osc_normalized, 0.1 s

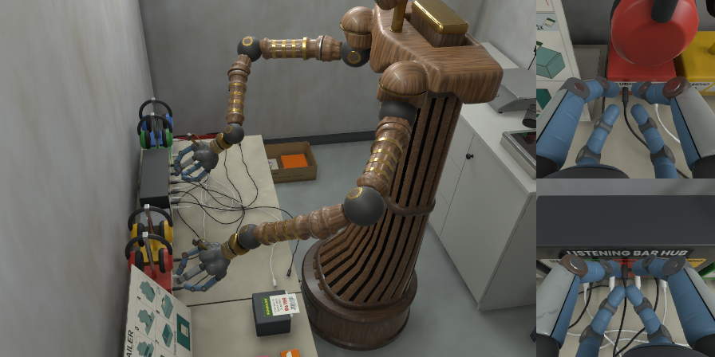R 840 -37 148, 80 0 -61, -43 -71 -56, 24, tips 0 -25 178, 25 0 179, -7 19 174, -21 9 175. L 839 466 89, 81 1 -59, 42 -70 57, 31, tips 0 25 179, 25 0 179, 0 -26 179, -25 0 179. Base. Camera 723 1540 1381, -12 -76 -63, -99 15 1

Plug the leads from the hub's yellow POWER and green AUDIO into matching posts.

[-0.100, -0.070, 0.041, 0.018, 0.024, -0.076, 0.70, 0.000, 0.000, 0.000, 0.000, 0.000, 0.000, 0.006, 0.008, 0.004, -0.011, -0.022, 0.006, -0.105, -0.028, 0.053, -0.011, 0.030, 0.065, 0.69, 0.000, 0.000, 0.000, 0.000, 0.000, 0.000, 0.000, 0.000, 0.000, 0.000, 0.000, 0.000, 0.000, 0.000, 0.000]
